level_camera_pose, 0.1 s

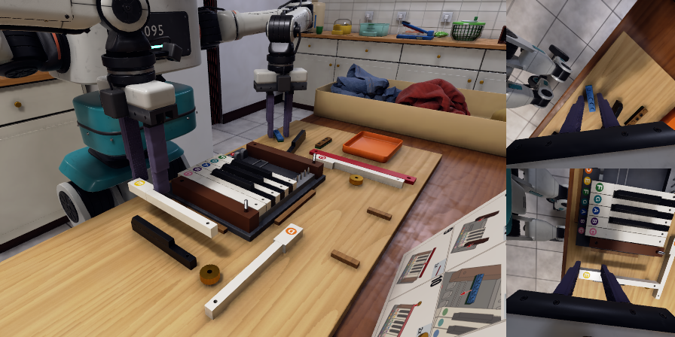R -172 262 457, 0 100 0, 78 1 -63, 49. L 68 311 809, 0 100 0, 99 0 16, 32. Base. Camera 1145, 0 46 89, 100 0 0
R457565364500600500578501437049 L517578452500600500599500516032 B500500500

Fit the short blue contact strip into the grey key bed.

R457565364500600500578500437043 L517578452500600500599500516010
